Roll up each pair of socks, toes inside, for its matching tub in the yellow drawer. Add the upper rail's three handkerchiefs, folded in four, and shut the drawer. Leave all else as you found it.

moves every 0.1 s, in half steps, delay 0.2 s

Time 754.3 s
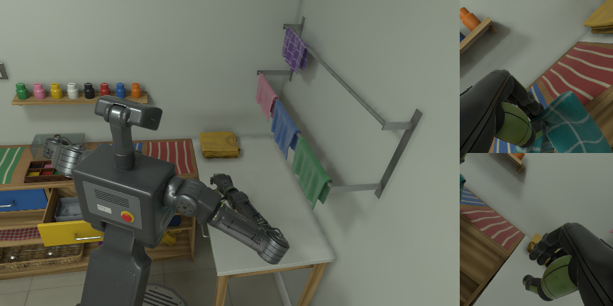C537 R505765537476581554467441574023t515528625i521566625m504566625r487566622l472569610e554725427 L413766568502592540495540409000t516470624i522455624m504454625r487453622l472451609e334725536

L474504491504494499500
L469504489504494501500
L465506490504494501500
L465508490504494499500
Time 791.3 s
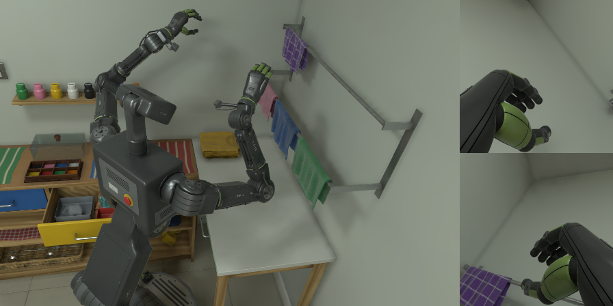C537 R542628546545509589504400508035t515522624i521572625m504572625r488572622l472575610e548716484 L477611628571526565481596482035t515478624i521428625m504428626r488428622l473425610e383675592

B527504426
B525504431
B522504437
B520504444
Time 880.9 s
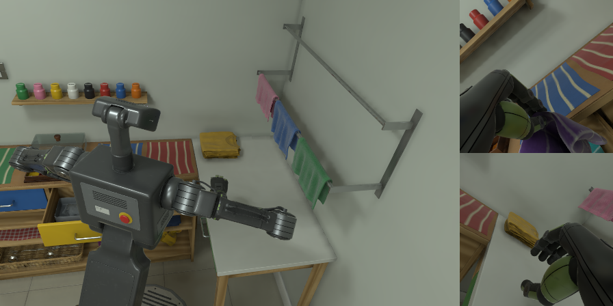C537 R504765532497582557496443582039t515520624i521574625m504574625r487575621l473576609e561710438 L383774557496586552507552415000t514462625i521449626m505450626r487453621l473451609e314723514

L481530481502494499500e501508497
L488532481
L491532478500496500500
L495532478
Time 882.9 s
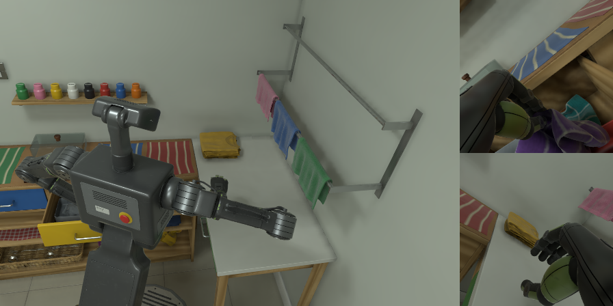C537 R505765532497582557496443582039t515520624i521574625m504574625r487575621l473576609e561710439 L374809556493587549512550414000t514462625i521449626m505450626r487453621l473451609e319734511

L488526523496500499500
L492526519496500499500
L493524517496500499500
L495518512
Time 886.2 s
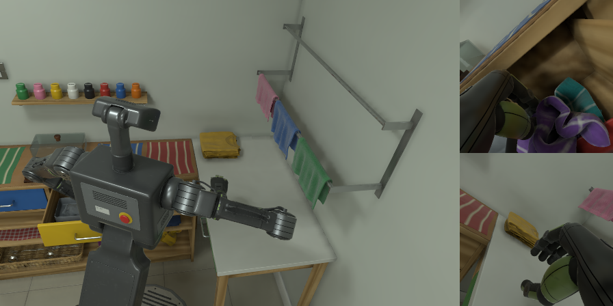C537 R505765533497582557496443582039t515520624i521574625m504574625r487575621l473576609e561710438 L369826568495592539513539409000t514462625i521449626m505450626r487453621l473451609e323737514

L495508504
L495506504
L497506505
L498506507
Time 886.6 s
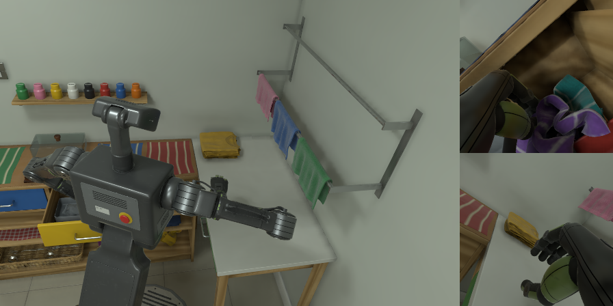C537 R505765532497582557496443582039t515520624i521574625m504574625r487575621l473576609e561710438 L368828569495592538513538408000t514462625i521449626m505450626r487453621l473451609e324738514

L496506508
L496506508
L497504505
L499502503
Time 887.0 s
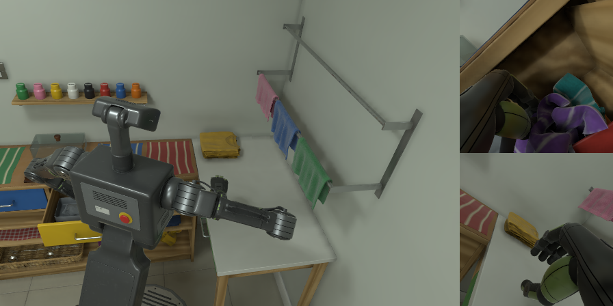C537 R505765532497582557496443582039t515520624i521574625m504574625r487575621l473576609e561710438 L367830571495593538513538408000t514462625i521449626m505450626r487453621l473451609e324739515

hold
hold
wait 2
L500494494
L502488487
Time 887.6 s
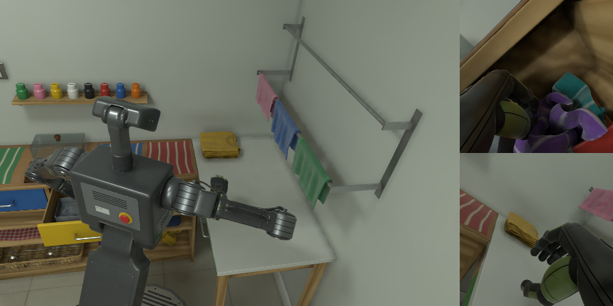C537 R505765532497582557496443582039t515520624i521574625m504574625r487575621l473576609e561710438 L367831572495593538513538408000t514462625i521449626m505450626r487453621l473451609e325739515

L503482482503500501500
L504476480504500501500
L504470480506500500500
L505468482507500502500
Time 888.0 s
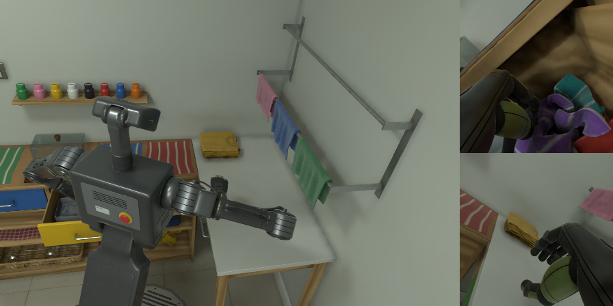C537 R504765533497582557496443582039t515520624i521574625m504574625r487575621l473576609e561710438 L368828569494592539513539409000t514462625i521449626m505450626r487453621l473451609e324738514

L505470482507500502500
L503470482506500500500
L501468485506500500500
L501466485
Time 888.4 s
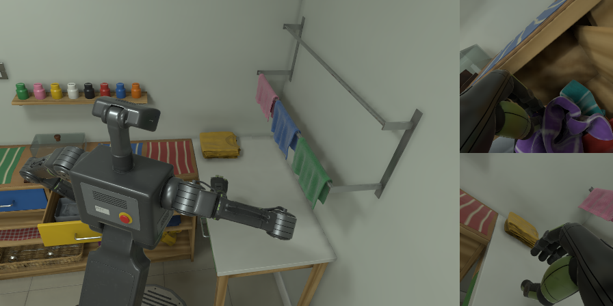C537 R504765532497582557496443582039t515520624i521574625m504574625r487575621l473576609e561710438 L369822565494590543512543411000t514462625i521449626m505450626r487453621l473451609e321737513

L503468484e490482503
L501468485
L501468485
L501468483
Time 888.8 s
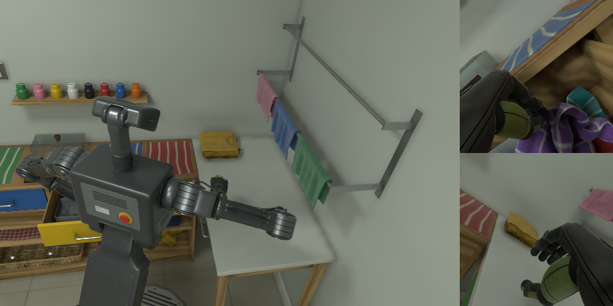C537 R504765532497582557496443582039t515520624i521574625m504574625r487575621l473576609e561710438 L369815562493589545512545412000t514462625i521449626m505450626r487453621l473451609e319733512

L500468485
L500466487497500499500
L501466489496500499500
L499466490496500499500
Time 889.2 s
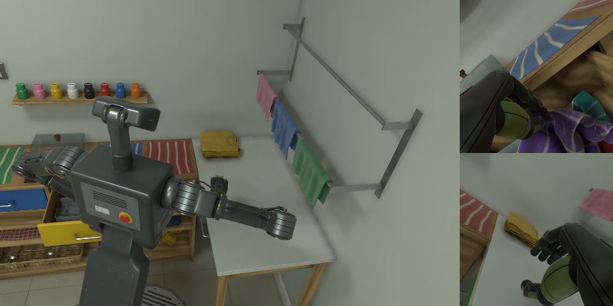C537 R504765532497582557496443582039t515520624i521574625m504574625r487575621l473576609e561710439 L369808559493589545513545412000t514462625i521449626m505450626r487453621l473451609e316730511

L499466490493500498500
L498466488491500499500
L498466488491500499500
L496466487491498499500
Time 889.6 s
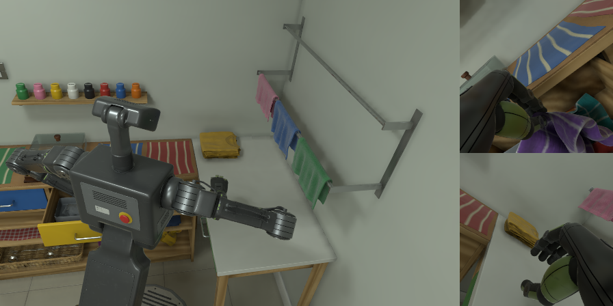C537 R504765532497582557496443582039t515520624i521574625m504574625r487575621l473576609e561710439 L369801556494591540513541409000t514462625i521449626m505450626r487453621l473451609e313724511

L493468483489498497500
L490472482487498498500
L486474483487496498500
L484474482487496498500
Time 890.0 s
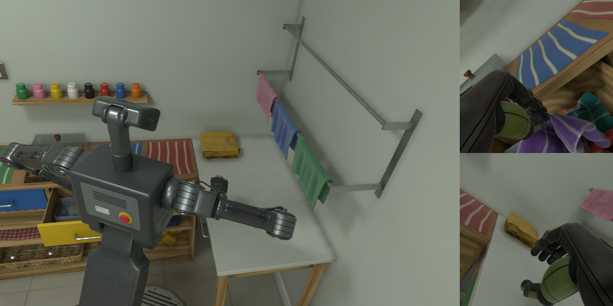C537 R504765532497582557496443582039t515520624i521574625m504574625r487575621l473576609e561710439 L368794553495594533514533407000t514462625i521449626m505450626r487453621l473451609e310717510

L483476480487496498500
L481478481487496498500
L479482479484496497500
L478486478484498497500
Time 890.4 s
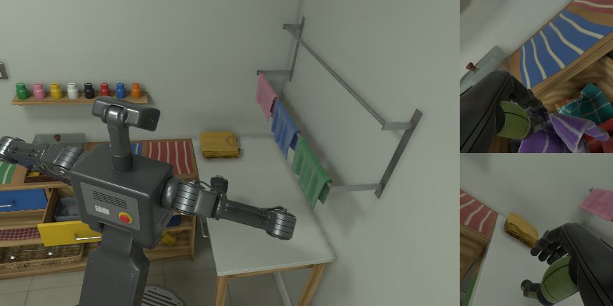C537 R504765532497582557496443582039t515520624i521574625m504574625r487575621l473576609e561710439 L364789548496597523518523404000t514462625i521449626m505450626r487453621l473451609e307709508

L478492478484498497500
L478496476484500497500
L476498476484500497500
L476500476485500499500
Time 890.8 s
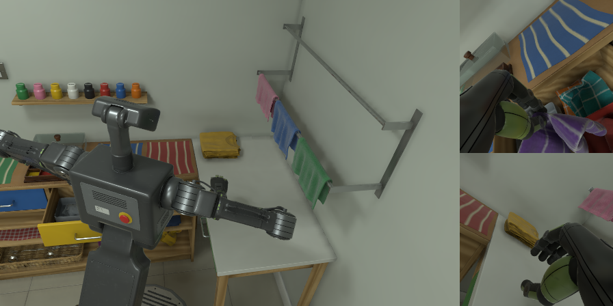C537 R504765532497582557496443582039t515520624i521574625m504574625r487575621l473576609e561710439 L360787543498599511520511403000t514462625i521449626m505450626r487453621l473451609e304699505

L476500476485500499500
L476500476486500496500
L477502480487500498500
L479502481489500497500
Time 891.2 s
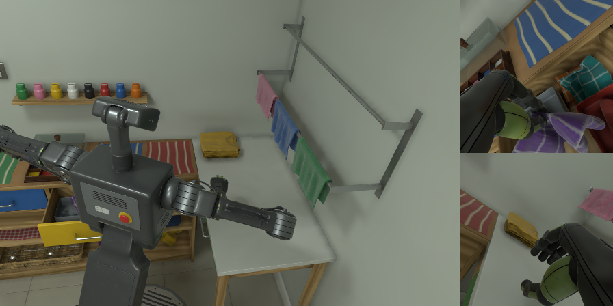C537 R504765532497582557496443582039t515520624i521574625m504574625r487575621l473576609e561710439 L354788538500600500519500402000t514462625i521449626m505450626r487453621l473451609e303690502

L485502486491500499500
L488502489494500500500
hold
hold
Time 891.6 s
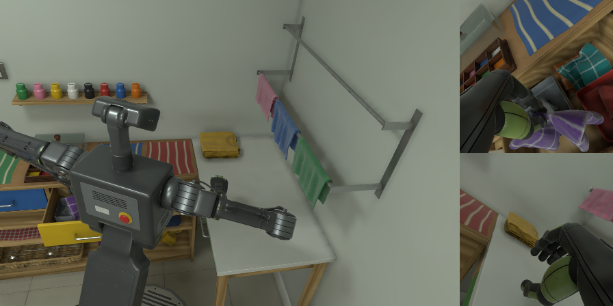C537 R504765532497582557496443582039t515520624i521574625m504574625r487575621l473576609e561710439 L351788534501600492519492402000t514462625i521449626m505450626r487453621l473451609e303684499

hold
hold
hold
hold
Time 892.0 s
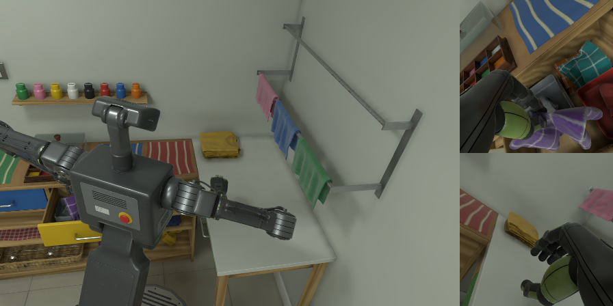C537 R504765532497582557496443582039t515520624i521574625m504574625r487575621l473576609e561710439 L350789533501600491519491402000t514462625i521449626m505450626r487453621l473451609e303684499

hold
hold
hold
L499502496497500499500
L498506492
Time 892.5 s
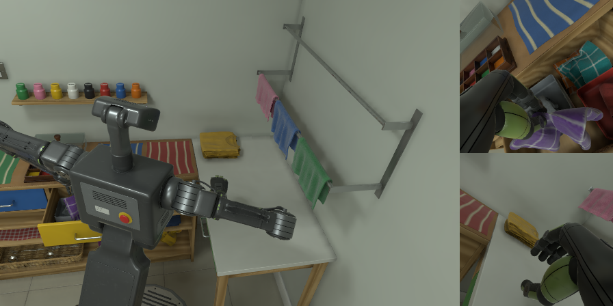C537 R504765532497582557496443582039t515520624i521574625m504574625r487575621l473576609e561710439 L350789533501600491519491402000t514462625i521449626m505450626r487453621l473451609e303684499

L493512490495500497500
L489514487491500499500
L487514485491500499500
L489514487491500499500
